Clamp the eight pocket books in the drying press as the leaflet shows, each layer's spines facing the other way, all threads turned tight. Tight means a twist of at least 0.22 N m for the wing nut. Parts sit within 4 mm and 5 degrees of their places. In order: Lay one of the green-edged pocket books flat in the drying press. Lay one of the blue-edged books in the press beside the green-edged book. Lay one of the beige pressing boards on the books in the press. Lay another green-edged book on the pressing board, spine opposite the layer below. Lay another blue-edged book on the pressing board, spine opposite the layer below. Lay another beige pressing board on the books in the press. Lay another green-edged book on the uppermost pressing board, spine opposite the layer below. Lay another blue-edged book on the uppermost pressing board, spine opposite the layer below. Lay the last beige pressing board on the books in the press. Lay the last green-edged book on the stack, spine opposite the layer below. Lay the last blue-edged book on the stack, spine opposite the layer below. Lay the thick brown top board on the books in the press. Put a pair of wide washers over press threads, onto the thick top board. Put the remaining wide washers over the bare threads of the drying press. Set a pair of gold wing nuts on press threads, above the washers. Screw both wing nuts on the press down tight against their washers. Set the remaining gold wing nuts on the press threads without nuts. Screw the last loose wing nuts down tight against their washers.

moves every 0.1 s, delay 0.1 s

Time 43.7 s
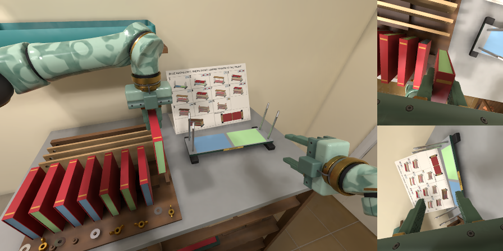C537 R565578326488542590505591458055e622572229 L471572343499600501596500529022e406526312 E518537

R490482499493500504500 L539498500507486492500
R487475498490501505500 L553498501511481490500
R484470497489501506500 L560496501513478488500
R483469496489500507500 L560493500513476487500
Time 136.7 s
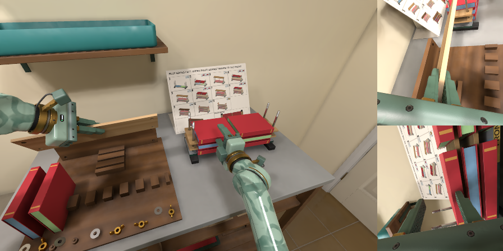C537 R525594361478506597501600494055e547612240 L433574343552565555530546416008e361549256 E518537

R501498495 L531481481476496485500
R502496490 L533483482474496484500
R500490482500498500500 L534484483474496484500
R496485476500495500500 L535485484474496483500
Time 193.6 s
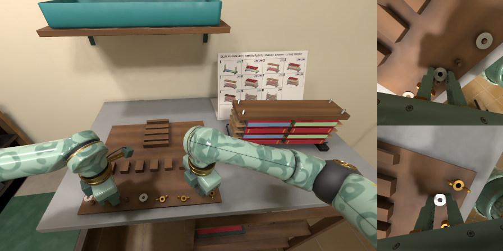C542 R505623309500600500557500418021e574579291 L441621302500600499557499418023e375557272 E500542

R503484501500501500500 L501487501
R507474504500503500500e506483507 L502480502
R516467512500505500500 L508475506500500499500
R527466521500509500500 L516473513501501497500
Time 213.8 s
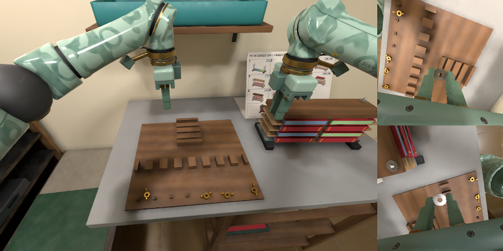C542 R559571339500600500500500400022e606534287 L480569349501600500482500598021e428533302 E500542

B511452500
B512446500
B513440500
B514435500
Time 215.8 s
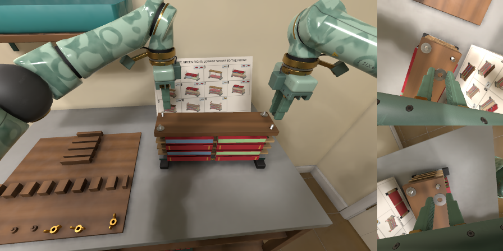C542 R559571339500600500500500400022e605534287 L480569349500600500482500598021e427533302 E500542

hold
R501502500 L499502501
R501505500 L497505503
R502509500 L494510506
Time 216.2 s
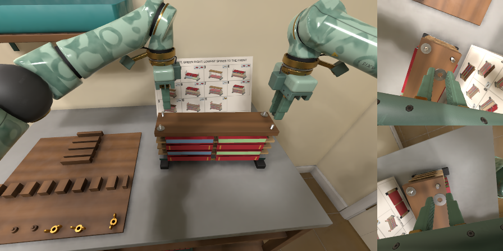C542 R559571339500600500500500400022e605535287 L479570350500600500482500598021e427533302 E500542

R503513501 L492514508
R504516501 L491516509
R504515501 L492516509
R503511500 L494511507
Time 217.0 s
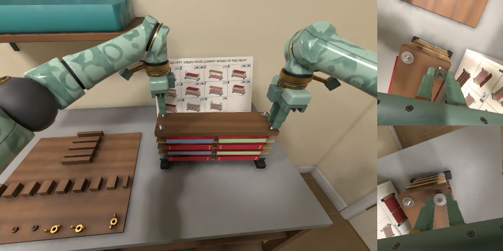C542 R561580340500600500500500400022e606540286 L475579355500600500482500598021e427538303 E500542

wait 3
R499500500
R500502500 L500501499
R500503499 L500503499
R500503499 L500504500
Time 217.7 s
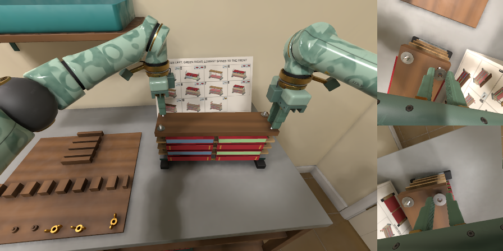C542 R561580340500600500500500400022e606540286 L475579355500600500482500598021e427538303 E500542

R500504499 L500504500
R500505500 L500505499
R500505500 L500506499
R500503499 L499504499
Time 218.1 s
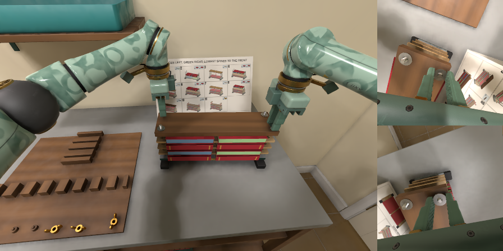C542 R561582340500600500500500400022e606542286 L475582355500600500482500598021e426540303 E500542

R500501499
L500500499
hold
hold
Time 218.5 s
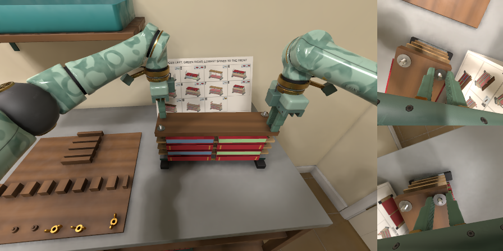C542 R561583340500600500500500400022e606542286 L475583355500600500482500598021e426541303 E500542

R499499499500500500524 L500499500500500500525
hold
hold
hold
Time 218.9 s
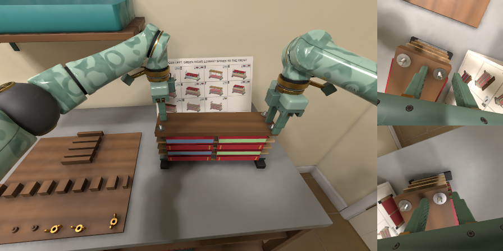C542 R561583340500600500500500400046e606542286 L475583355500600500482500598046e426540303 E500542

R500498500 L500498499
R500494500 L500494499
R496489498 L500490497500502500500
R488484496 L500485491500506500500
R474483492 L500485479500514500500
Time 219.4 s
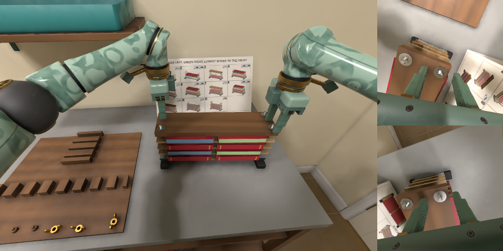C542 R560581340500600500500500400046e606541286 L475581355500600500483500599046e426539302 E500542

R456486485500501500500 L500489463500525500500
R444491478 L499494450500534500500
R440494472500501500500 L498497442499540499500
R440496466 L497498439499542500500
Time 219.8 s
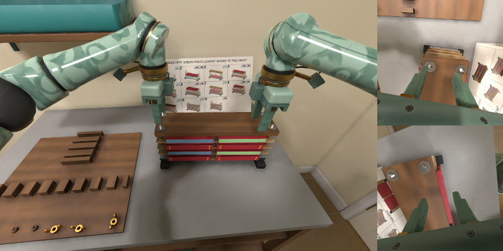C542 R541575333500600500499500400046e596533293 L475576338500600501524499597046e413537300 E500542

R443498461500501501500e472492514 L495498438499543500500
R448499457500502501500e473493512 L493498439499543500500
R454500453e473491510 L491498441498541500500
R464501457e476491508 L492498450498536500500e485501493
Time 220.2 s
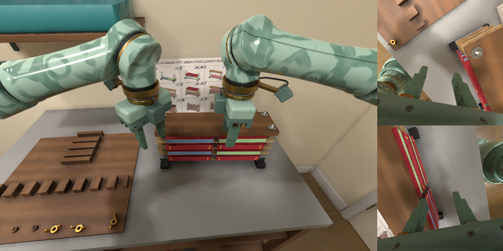C542 R517575316500600500497500400046e584529298 L472576312500600502577499564046e402536295 E500542

R477501468 L494499465499525500500
R488501481499501501500 L497500480499515500500
L499499492
R499500498 L500499497
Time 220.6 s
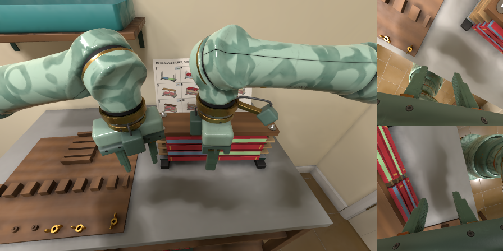C542 R508575304500600500496500400046e580527299 L470575300500600501593499537046e400536294 E500542

hold
hold
B500501500
B498506500
B495514500
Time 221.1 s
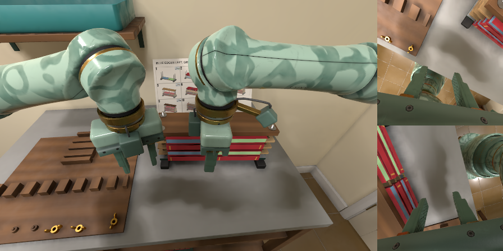C542 R508575304499600500496500400046e579527299 L470575299500600500593500536046e399536294 E500542

B493522500
B491529500
B489535500
B487540500
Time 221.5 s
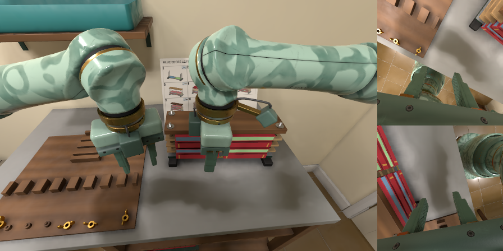C542 R508575304499600500496500400046e579527299 L470575299500600500593500536046e399536294 E500542

B486544501
B485547501
B484548500
B485548500
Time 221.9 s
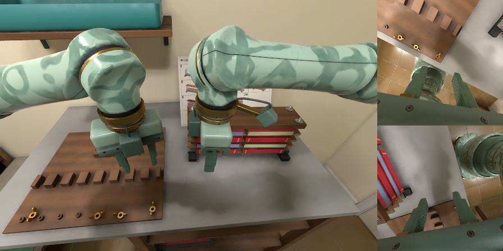C542 R508575304499600500496500400046e577527298 L470575299500600500593500536046e397536293 E500542

B485547500
B486544500
B487539500
B489534500
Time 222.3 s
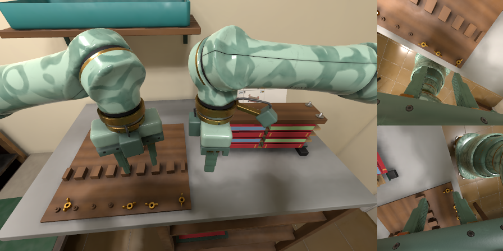C542 R508575304499600500496500400046e578527299 L470575299500600500593500536046e398536294 E500542

B491528501
B494521501
B496512500
hold
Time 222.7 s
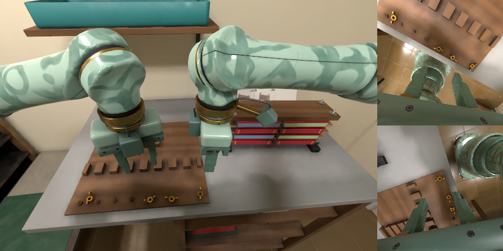C542 R508575304500600500496500400046e580527299 L470575299500600501593499536046e400536294 E500542

hold
hold
hold
hold
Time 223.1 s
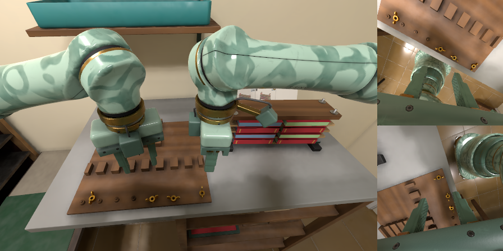C542 R508575304499600500496500400046e579527299 L470575299500600500593500536046e399536294 E500542

hold
R501501500 L501501500
R500508500 L500508500
R499519500 L499519500
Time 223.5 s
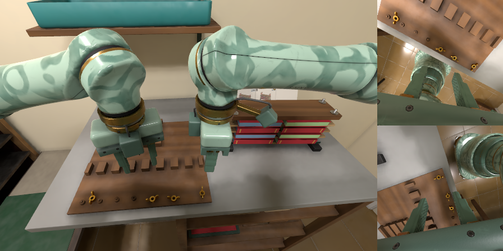C542 R508575304499600500496500400046e579527299 L470575299500600500593500536046e399536294 E500542

R499537501 L499536500
R499551502 L500550501
R500558503e500547500 L500557502
R499556502e500547498 L499555502
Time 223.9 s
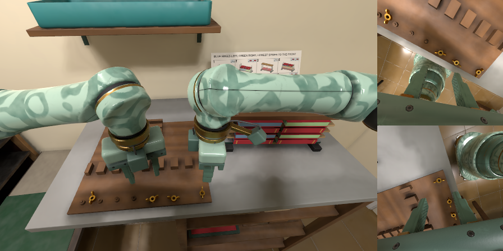C542 R508590305500600500496500400046e579538300 L470590300500600500593500536046e398545294 E500542

R499544501e500535497 L499542500
R500527500e500522497 L500526500
R500512500 L500512500
hold
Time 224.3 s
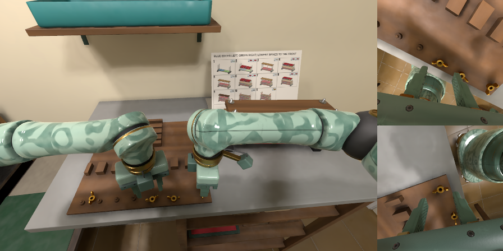C542 R508610305500600500496500400046e579554299 L470609300500600500593500536046e398556291 E500542

hold
L500499500
R500500500
R500502500 L500502500
R500505499 L500506500
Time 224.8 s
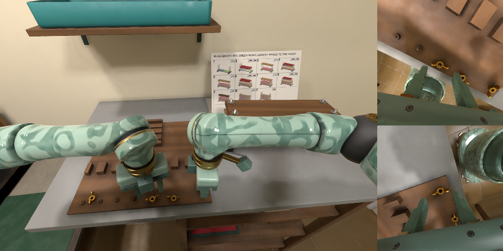C542 R507610306500600500496500400046e579554299 L470609301500600500593500536046e398557291 E500542

R499511499 L500511500
R499515499 L500515499
R499517499 L500517499500501501500
R499516499501499501500 L499516500
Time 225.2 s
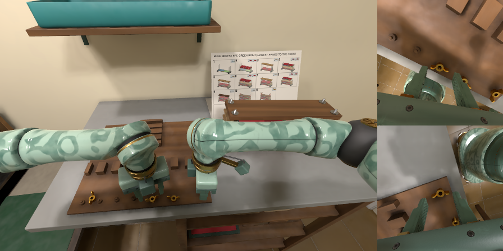C542 R507615306500600500496500400046e579557298 L470614301500600500593500536046e398559291 E500542

R499513500 L499513500500500500500
R500508500 L500508500
L500503499
L500501499
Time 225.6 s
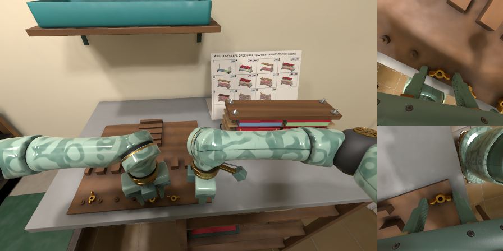C542 R507621306499600501497501400046e579562297 L470620301500600500593500536046e398562290 E500542

hold
hold
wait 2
R500500499500500500460 L500499499500500500460
R500500499500500500460 L500499499500500500460
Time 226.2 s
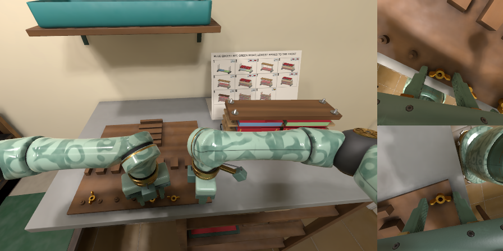C542 R507621306499600501497501400046e579562297 L470620301500600500593500536046e398562290 E500542

R500500500500500500463 L500500500500500500462
L500500500
R500497500 L500497500
R500492499 L500494500
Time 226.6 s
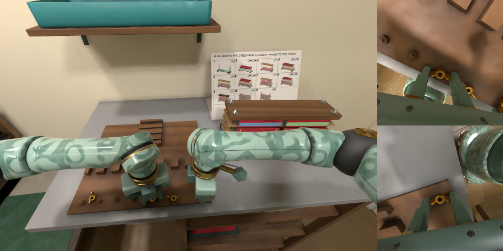C542 R507621306499600501497500400037e579562297 L470620301499600500593501536037e398562290 E500542

R502483502 L501489500
R506474506 L501482500
R515468514 L504476504500498500500
R525466525 L507473510500496500500
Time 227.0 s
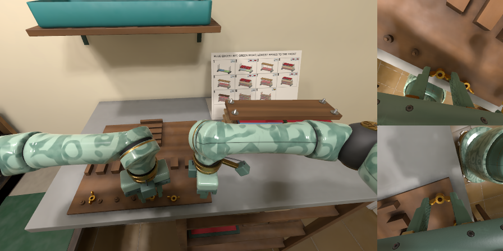C542 R508614307499600501497501400037e580557298 L470615301500600500593500536037e398560291 E500542

R533467534499499499500 L512472517500494500500
R538469538e523484492 L517471523500492500500
R541469538 L520471526500490500500
R543471537 L520471526500490500500
